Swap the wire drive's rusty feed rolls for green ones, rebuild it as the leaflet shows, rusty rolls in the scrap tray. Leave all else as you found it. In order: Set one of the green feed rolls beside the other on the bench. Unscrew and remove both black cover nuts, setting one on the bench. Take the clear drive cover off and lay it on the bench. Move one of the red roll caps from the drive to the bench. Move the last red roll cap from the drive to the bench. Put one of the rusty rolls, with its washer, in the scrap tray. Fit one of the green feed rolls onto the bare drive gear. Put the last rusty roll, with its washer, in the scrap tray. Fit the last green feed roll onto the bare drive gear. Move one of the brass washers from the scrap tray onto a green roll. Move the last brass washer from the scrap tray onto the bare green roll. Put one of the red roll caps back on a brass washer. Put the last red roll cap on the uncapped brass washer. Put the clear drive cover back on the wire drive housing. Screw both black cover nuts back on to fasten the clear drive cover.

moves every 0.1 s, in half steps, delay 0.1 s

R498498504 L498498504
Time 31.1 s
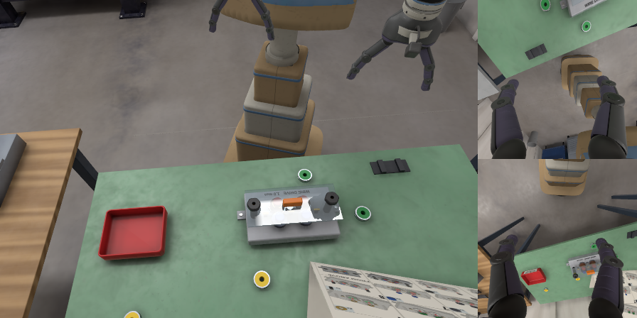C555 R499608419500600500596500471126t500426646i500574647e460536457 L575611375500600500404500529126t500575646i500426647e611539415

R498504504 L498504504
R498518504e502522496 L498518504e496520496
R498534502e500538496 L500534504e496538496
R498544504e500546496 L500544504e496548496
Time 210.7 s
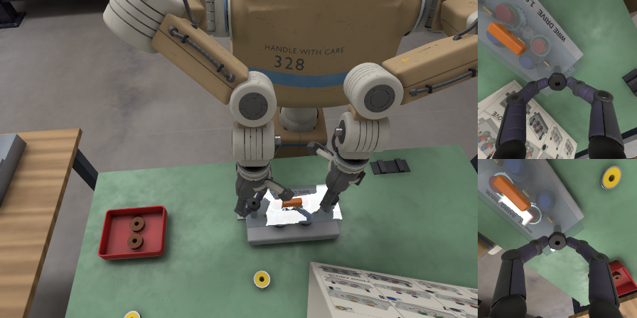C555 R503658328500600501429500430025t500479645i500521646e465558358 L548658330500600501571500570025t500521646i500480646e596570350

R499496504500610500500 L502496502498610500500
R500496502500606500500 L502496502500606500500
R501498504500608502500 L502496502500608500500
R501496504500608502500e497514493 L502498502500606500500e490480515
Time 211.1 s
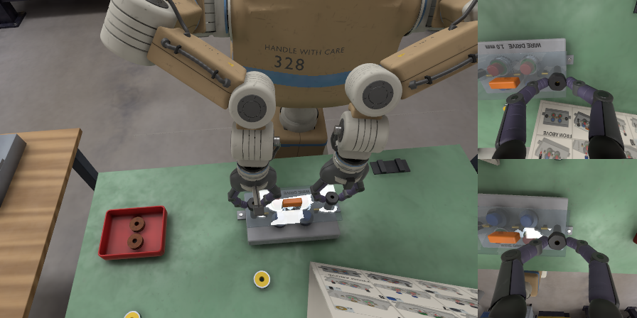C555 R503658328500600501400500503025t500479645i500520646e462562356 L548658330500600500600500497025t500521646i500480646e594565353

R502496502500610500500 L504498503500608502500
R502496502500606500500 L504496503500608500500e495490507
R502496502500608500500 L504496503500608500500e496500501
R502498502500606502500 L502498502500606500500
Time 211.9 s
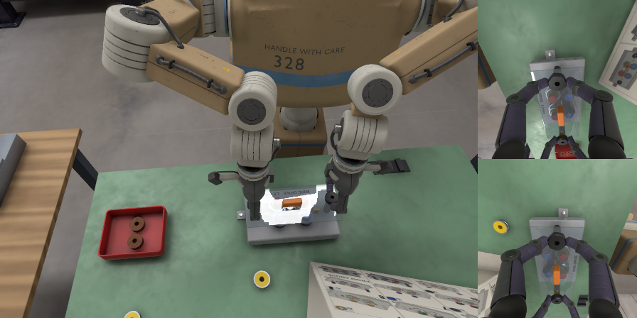C555 R503658328500600501507499600025t500478645i500520646e460568354 L548658330500600500493500400025t500521646i500479647e592561355

R502496502500610502500e504500499 L504498503500608500500e501506496
R502498502500608500500 L502498502500608500500e500504498
R500496502500606500500e502498500 L502496502498608502500e498502500
R500496502500610500500 L502496502500610502500e500504498
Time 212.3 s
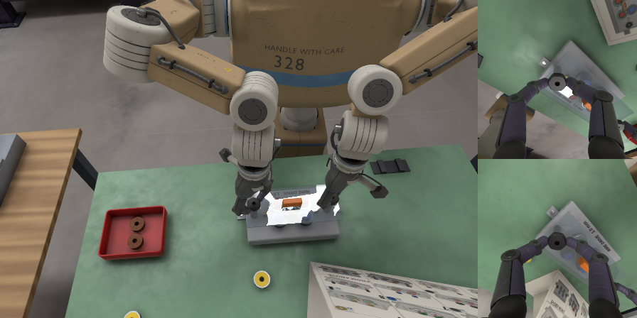C555 R503658328500600500577500564025t500478645i500520646e460569354 L548658330500600500423500436025t500521646i500479647e592561355

R501496504500610500500e502502498 L504496503500608500500
R501496504500608500500e502498500 L502498502500606500500e498500500
R501496504500606500500 L502496502498608500500e503508494
R502496502500608502500e504500499 L502496502500610502500e503508494
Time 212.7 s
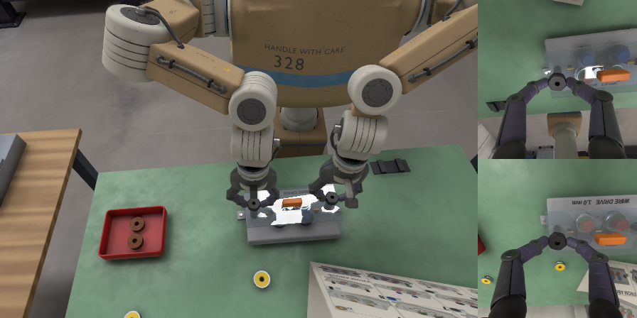C555 R503658328500600500599500488025t500479645i500520646e460568354 L548658330500600500401500511025t500521646i500480647e592560356

R499496504500608500500 L502498502500608500500
R501496504500602500500t500512496i500482494e502502498 L502496502500602500500t500488496i500518493e498502500
R499498504500564500500t500504499i500494498 L502496502500564500500t500496499i500506498
R501496504500514502500t500499500i500501500 L502498502500514502500t500501500i500499500
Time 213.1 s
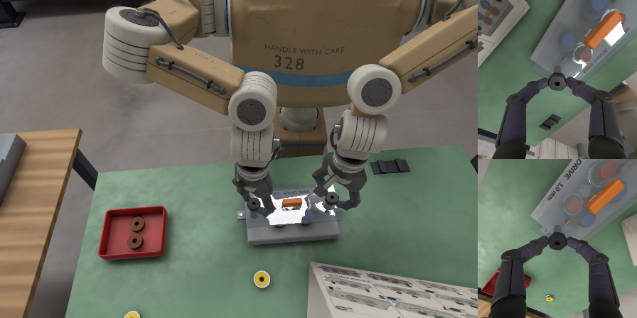C555 R503658328500600500565500424025t500479645i500521647e459569354 L548658330500600500434500576025t500521646i500479647e592560356

R501496504500458500500t500497500i500503500 L502498502500458500500t500503500i500497500
R502498502500414500500t500496500i500503500e509484505 L502498502500414500500t500505500i500495500
R502498502500396500500 L502498502500396500500t500505500i500494500
R502496502500392500500t500499500 L502498502500392500500t500503500i500496500
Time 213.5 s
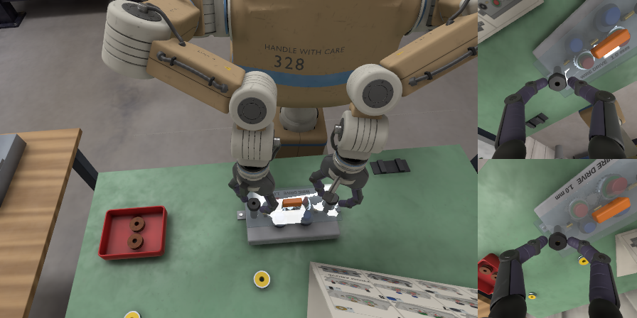C555 R503658328500600500589500454033t500475645i500524647e460567354 L548658330500600500411500546034t500526646i500476647e593562354

R502496502500390500500t500499500i500502500 L502496502500392500500
R500498502500392500500e513482506 L502496502500392500500
R502498502500390500500t500498501 L502498502500390500500
R502496502500392500500 L501498504500392498500
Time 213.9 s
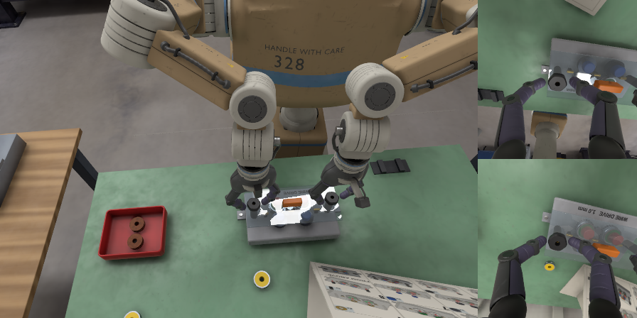C555 R503658328500600500594500533036t500474645i500526647e462563356 L548658330499600500406500467039t500528646i500473647e595567351

R502496502500394500500 L501498504500394498500e497514495
R502496502500392500500 L500498502500394500500
R500496502500394500500 L502498502500394500500e498502500
R500498502500394500500e506496501 L502498502500392500500
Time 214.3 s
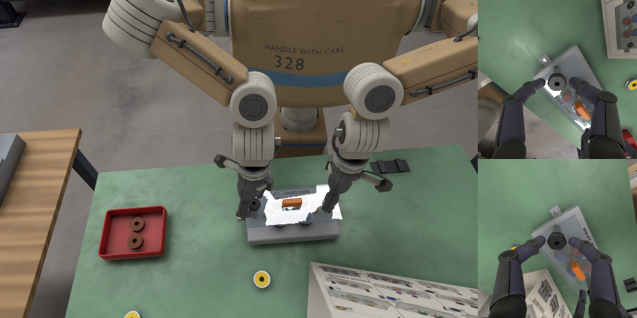C555 R503658328500600501542500591037t500472646i500527647e464560357 L548658330499600501458500409039t500528646i500473647e596571350

R501498504500392500500e499508496 L501498504500392500500e496500501
R502498502500392500500 L501498504500392500500e493496503
R502496502500392500500e502502498 L502496502500392498500
R502496502500392500500 L502496502500392500500e496502499
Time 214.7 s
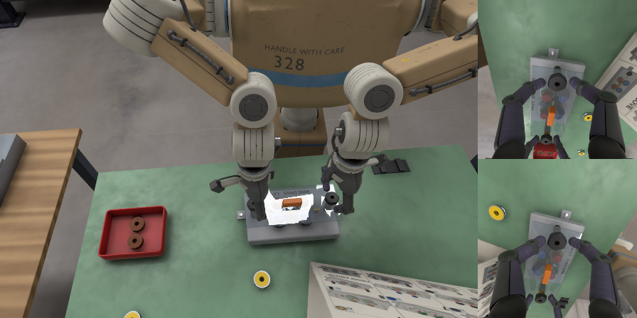C555 R503658328500600501464499593037t500472646i500527647e465559358 L548658330500600500536500407039t500528646i500473647e596570350

R500498502500392500500e498504498 L502498502500392500500e498502500
R500498502500394500500 L502498502500394500500e498502500
R502498502500392500500e498504498 L502498502500392500500e498500500
R502496502500392500500 L501498504500392500500e498502500
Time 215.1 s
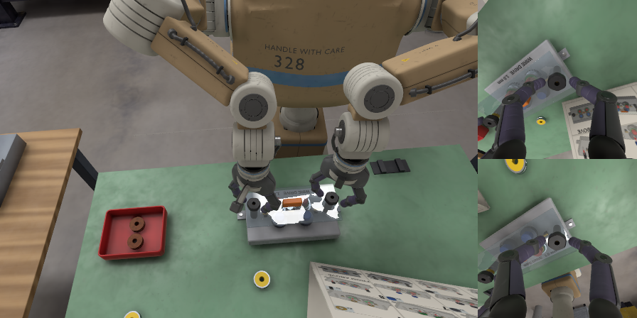C555 R503658328499600501408499539037t500472646i500527647e465559358 L548658330500600500592500461039t500528646i500473647e596570350

R499496504500392500500e498506498 L501498504500392500500e498502500
R499496504500390500500 L502498502500390500500e498504500
R502498502500390498500e498506498 L502496502500390500500e498502500
R502498502500394500500t500506500i500495500 L502496502500394500500t500495500i500506500e500504498
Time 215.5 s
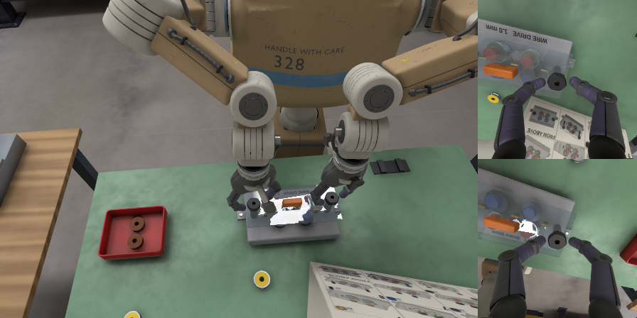C555 R503658328500600500408500460037t500472646i500527647e465559358 L548658330500600500592500540039t500528646i500473647e596570350

R502498502500392500500e506498501 L502498502500392500500e500504498
R502496502500400500500t500506500i500495500 L502498502500400500500t500495500
R502496502500438500500t500506500i500498500 L502498502500438500500t500495500i500506500
R502498502500476500500t500504498i500493498 L502498502500476500500t500497499i500505498
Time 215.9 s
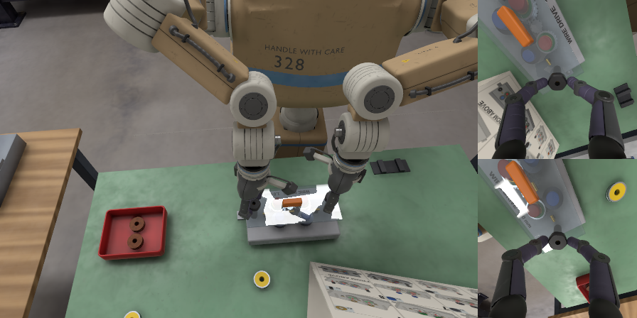C555 R503658328500600500459500409029t500478647i500523647e466558358 L548658330500600501541499591030t500524646i500477647e596571349

R500498502t500510496i500484494 Lt500491497i500513495
Rt500515493i500475490 Lt500486494i500521491
Rt500516494i500475490 Lt500484494i500524490
Rt500516494 Lt500484494
hold
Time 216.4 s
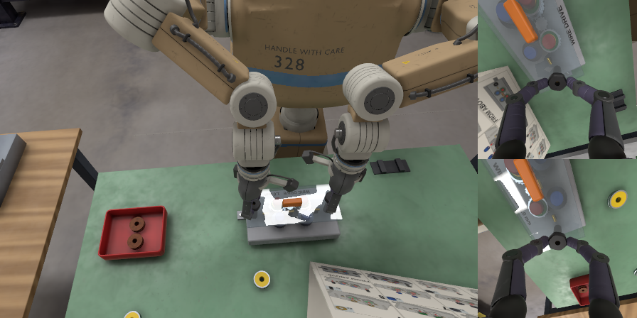C555 R503658328500600500463500407025t500479646i500521646e466557358 L548658330500600501537499593025t500522645i500479646e596572349

hold
R502496502500544500500 L502496502498544500500
R502496502500588500500 L502496502498588502500e497480508
R500496502500604500500 L501496504500604500500
R500496502500606500500 L501496504500606500500
